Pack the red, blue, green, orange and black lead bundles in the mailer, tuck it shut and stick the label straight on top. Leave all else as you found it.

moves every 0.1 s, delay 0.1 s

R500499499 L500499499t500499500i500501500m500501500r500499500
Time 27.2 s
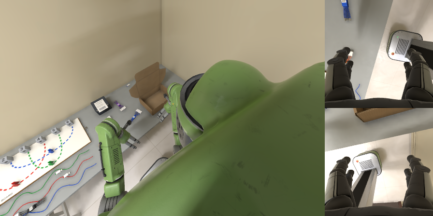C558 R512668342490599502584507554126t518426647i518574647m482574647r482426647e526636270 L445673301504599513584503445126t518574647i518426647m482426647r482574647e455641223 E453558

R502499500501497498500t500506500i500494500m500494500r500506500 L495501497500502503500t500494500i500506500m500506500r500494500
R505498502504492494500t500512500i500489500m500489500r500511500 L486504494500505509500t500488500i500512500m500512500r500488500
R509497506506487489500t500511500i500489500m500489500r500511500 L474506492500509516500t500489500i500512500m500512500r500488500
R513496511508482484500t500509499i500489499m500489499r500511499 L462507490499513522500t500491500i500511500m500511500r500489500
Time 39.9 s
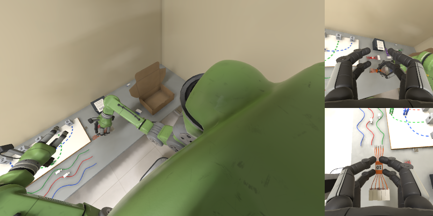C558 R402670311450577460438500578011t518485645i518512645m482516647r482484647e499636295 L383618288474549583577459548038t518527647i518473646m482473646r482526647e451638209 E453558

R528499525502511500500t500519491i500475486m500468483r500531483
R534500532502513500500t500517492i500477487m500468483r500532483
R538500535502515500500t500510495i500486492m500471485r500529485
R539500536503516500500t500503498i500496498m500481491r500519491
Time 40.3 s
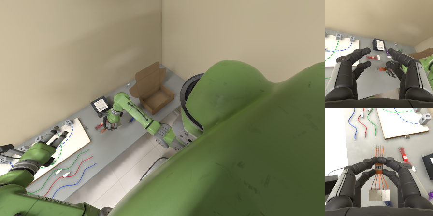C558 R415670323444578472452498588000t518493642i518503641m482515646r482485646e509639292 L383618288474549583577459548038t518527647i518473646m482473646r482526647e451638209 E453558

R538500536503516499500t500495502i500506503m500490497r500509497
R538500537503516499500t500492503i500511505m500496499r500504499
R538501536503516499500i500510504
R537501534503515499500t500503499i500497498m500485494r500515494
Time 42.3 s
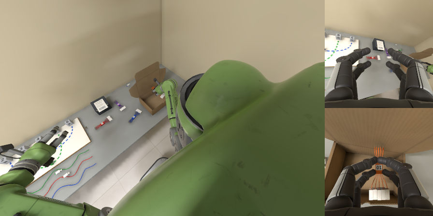C558 R492673406465575556567479571000t518490643i518505642m482516646r482485647e523640296 L383618288474549583577459548038t518527647i518473646m482473646r482526647e450638209 E453558

R508499510502505499500t500503499i500497498m500485494r500515494
R504499504t500515494i500481490m500474487r500526487
R501499500t500519490i500474485m500468482r500532482
R500499499500500500500t500513493i500481490m500469483
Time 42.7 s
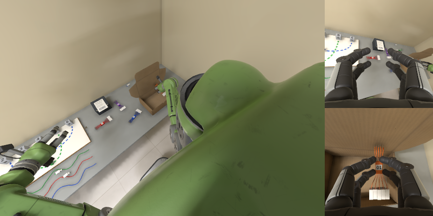C558 R495673410469574559572477566000t518492642i518504641m482515646r482485646e523640298 L383618288474549583577459548038t518527647i518473646m482473646r482526647e450638209 E453558

Rt500506497i500491496m500476489r500524489
R500499499t500499501i500501501m500485495r500514495
Rt500492503i500510504m500496499r500504499
Rt500492503i500511504
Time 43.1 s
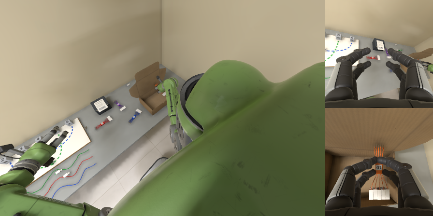C558 R495673410469574559572477566000t518490644i518505642m482516647r482485646e523640298 L383618288474549583577459548038t518527647i518473646m482473646r482526647e450638209 E453558

Rt500496501i500506502m500493497r500507497
Rt500509496i500489495m500480491r500520491
Rt500518491i500476487m500469484r500530484
Rt500517492i500476487m500468483r500532483
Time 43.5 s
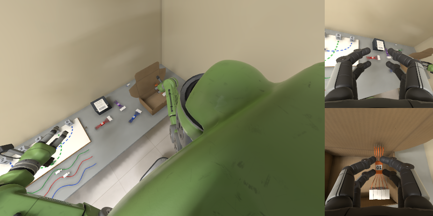C558 R495673410469574559572477566000t518492642i518504641m482515646r482485646e523640298 L383618288474549583577459548038t518527647i518473646m482473646r482526647e450638209 E453558

R500502499t500509495i500486492m500471485r500529485
R500509498t500502499i500496498m500481492r500520492
R500519498500499500500t500495502i500505503m500491497r500510497
R500529497500498500500t500492503i500511505m500496499r500504499
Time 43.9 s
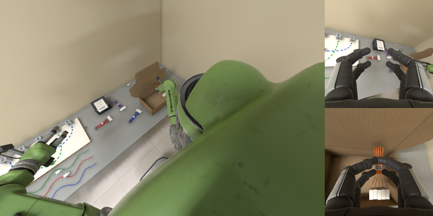C558 R494678410469575559571477567000t518491643i518504641m482515646r482484646e523640297 L383618288474549583577459548038t518527647i518473646m482473646r482526647e450638209 E453558

R500535497500498500500i500510504
R500536497t500503499i500497498m500485494r500515494
R501531498500499500500t500514494i500481490m500474487r500527487
R500523498t500519491i500474486m500468483r500532483
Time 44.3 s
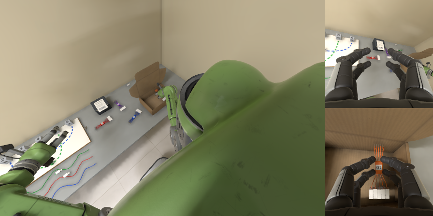C558 R494693410467575558570478568000t518491643i518505642m482515646r482485646e523642297 L383618288474549583577459548038t518527647i518473646m482473646r482526647e450638209 E453558

R500515498t500513493i500481489m500469483
R500509498t500506497i500491496m500476489r500524489
R501504499t500503498i500495497m500479490r500521490
R500502499t500495501i500506502m500490496r500510496
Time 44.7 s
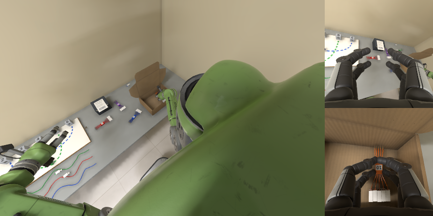C558 R494698409467575558569478568000t518492642i518503641m482515646r482485646e523642297 L383618288474549583577459548038t518527647i518473646m482473646r482526647e450638209 E453558

R500500499t500485503i500519505m500504499r500496499
Rt500482504i500524506m500509501r500490501
Ri500519504m500510500r500489500
Rm500508501r500492501
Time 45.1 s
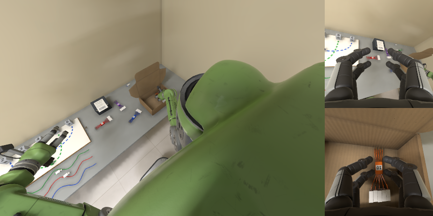C558 R494699409467575558569478568033t518475646i518524646m482522646r482478646e523642297 L383618288474549583577459548038t518527647i518473646m482473646r482526647e450638209 E453558

Rt500499500i500503500m500503500r500497500
hold
Rt500501500i500499500
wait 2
R500495499t500501500i500499500
R501489499t500499500i500501500m500502500r500498500
